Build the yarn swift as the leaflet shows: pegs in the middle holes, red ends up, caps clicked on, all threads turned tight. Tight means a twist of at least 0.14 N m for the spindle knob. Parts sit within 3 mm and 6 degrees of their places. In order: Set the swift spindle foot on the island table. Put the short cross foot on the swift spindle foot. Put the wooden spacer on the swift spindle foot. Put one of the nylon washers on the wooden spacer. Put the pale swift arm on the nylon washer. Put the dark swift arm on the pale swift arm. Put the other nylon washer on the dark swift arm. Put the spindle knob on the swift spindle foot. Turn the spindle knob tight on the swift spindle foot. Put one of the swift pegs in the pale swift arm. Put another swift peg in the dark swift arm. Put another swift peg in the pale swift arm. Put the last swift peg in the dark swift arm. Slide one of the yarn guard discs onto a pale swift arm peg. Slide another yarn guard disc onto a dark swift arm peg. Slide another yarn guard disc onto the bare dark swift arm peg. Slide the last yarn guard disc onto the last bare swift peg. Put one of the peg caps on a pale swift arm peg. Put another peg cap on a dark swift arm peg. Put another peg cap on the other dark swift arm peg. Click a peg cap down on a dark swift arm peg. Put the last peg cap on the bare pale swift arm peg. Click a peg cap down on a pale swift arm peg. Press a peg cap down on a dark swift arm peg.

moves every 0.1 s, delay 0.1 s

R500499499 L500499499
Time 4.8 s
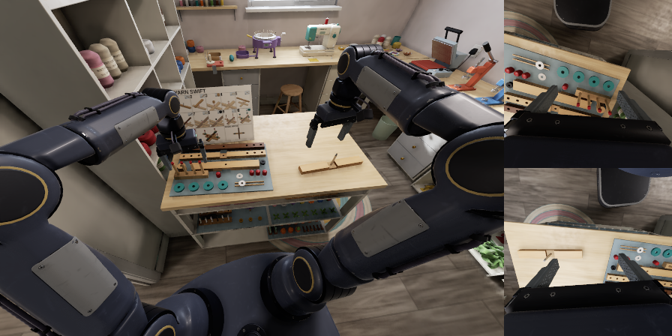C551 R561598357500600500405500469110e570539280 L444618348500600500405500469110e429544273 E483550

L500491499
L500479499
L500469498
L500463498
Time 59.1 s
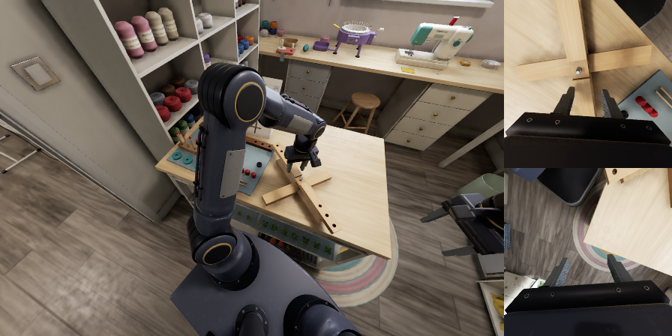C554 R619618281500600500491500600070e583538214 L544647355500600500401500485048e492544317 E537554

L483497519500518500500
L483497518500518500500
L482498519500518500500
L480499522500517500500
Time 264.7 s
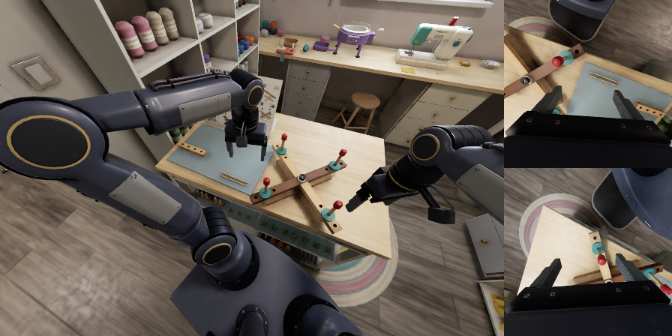C554 R581613299500600501402500481107e583538223 L495612343500600500401500515102e440542289 E537554

L483501512
L491501506500500500500
hold
hold
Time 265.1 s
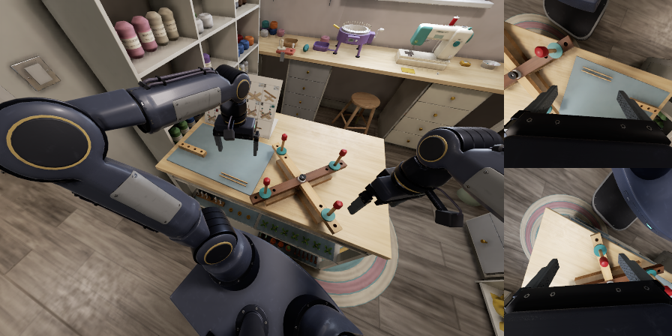C554 R583613298500600500402500481110e583538221 L488613348500600500401500515110e439542288 E537554

R500499499
hold
hold
hold
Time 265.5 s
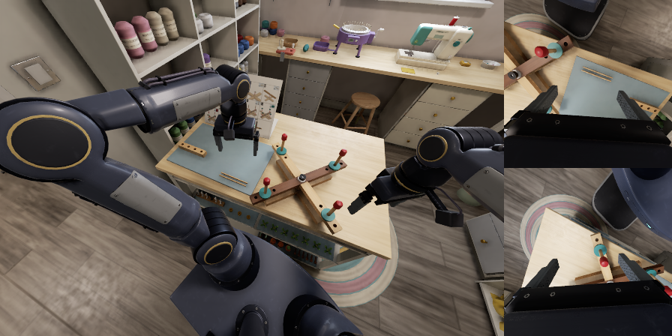C554 R583613298500600500402500481110e583538221 L488613348500600500401500515110e439542288 E537554

hold
hold
hold
hold
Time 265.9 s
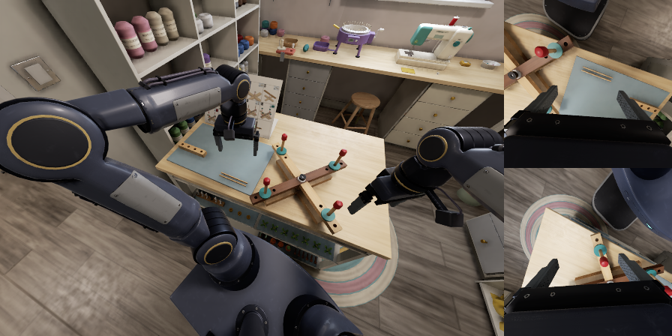C554 R583613298500600500402500481110e583538221 L489613348500600500401500515110e439542288 E537554

done
